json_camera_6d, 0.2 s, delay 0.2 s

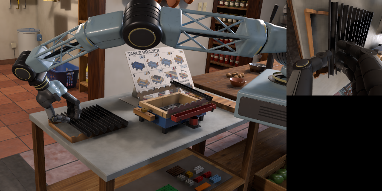R -303 81 1312, 38 67 63, 65 -69 33, 8, tips 0 -17 176, 30 15 178, 0 14 178, -30 15 178. Base. Camera 599, 5 -94 -33
{"arm": {"position": [-0.303, 0.081, 1.312], "rotation": [-0.657, -0.284, 0.698, 0.649, -0.685, 0.331], "gripper": 0.008, "thumb": [0.000, -0.017, 0.176], "index": [0.030, 0.015, 0.178], "middle": [0.000, 0.014, 0.178], "ring": [-0.030, 0.015, 0.178]}, "base": [0.000, 0.000, 0.000]}

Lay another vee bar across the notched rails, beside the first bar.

{"arm": {"position": [-0.303, 0.083, 1.313], "rotation": [-0.658, -0.287, 0.696, 0.651, -0.681, 0.334], "gripper": 0.008, "thumb": [0.000, -0.017, 0.176], "index": [0.030, 0.014, 0.177], "middle": [0.000, 0.015, 0.178], "ring": [-0.030, 0.015, 0.178]}, "base": [0.000, 0.000, 0.000]}
